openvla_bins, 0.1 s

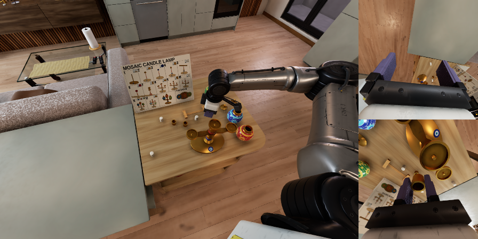R 139 -37 629, -1 53 85, -29 81 -51, 29. L -405 233 212, 0 54 84, -35 -79 50, 94. Base. Camera 749, 0 -54 -84

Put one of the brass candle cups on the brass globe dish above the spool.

133 133 117 128 122 118 1 128 128 128 128 128 128 255 128 128 128
